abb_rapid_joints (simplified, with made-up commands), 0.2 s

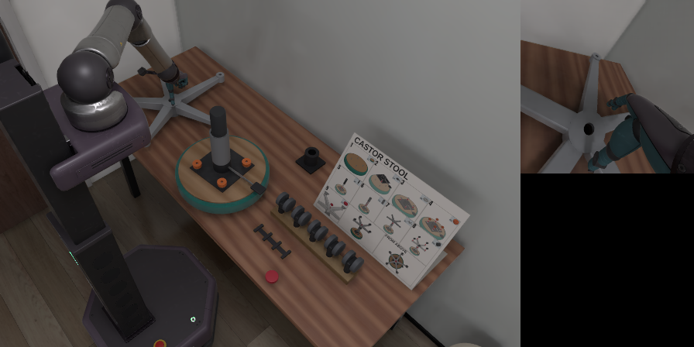R joints -47 98 -10 55 -27 -12 36, 508 428 89, -1 0 -100, 72 70 -1, 96, tips 15 -12 123, 23 106 124, 6 107 126, -10 40 66, -21 39 60. Torso joints 923. Base. Camera -189 -859 1307, 43 47 -77, 75 -67 1
MoveAbsJ [-47.4,98.4,-10.0,55.0,-27.3,-11.7,36.5], v10, fine, tool0;
g_MoveTo 96.0;
Set_thumb [14.8,-12.0,123.0];
Set_index [23.4,105.9,124.2];
Set_middle [6.5,106.6,125.5];
Set_ring [-9.8,40.4,66.0];
Set_little [-21.5,38.9,59.6];
Set_torso [922.9];
Set_base [0.0,0.0,0.0];

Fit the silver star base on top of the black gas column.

MoveAbsJ [-47.4,99.5,-10.4,54.1,-26.7,-12.0,36.4], v30, fine, tool0;
Set_thumb [14.8,-12.3,123.6];
Set_index [23.3,105.9,124.4];
Set_middle [6.4,106.8,125.5];
Set_ring [-9.9,40.5,66.0];
Set_little [-21.1,39.3,59.2];
